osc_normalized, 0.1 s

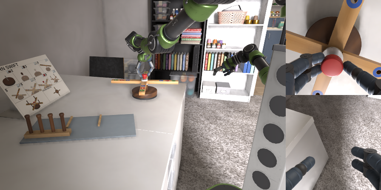R 482 -330 146, 68 -18 -71, -26 -97 0, 59, tips 0 -39 145, 12 37 146, -12 37 146. L 720 101 146, 0 0 -100, -33 -95 0, 30, tips 0 24 144, 12 -23 146, -12 -25 147. Base. Camera -390 728 511, 81 -45 -37, -49 -87 -1

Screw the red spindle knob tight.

[0.000, 0.000, 0.000, 0.000, 0.000, 0.000, 0.05, 0.000, 0.000, 0.000, 0.000, 0.000, 0.000, 0.000, 0.000, 0.000, 0.000, 0.000, 0.000, -0.002, 0.000, 0.328, 0.48, 0.000, 0.000, 0.000, 0.000, 0.000, 0.000, 0.000, 0.000, 0.000, 0.000, 0.000, 0.000]
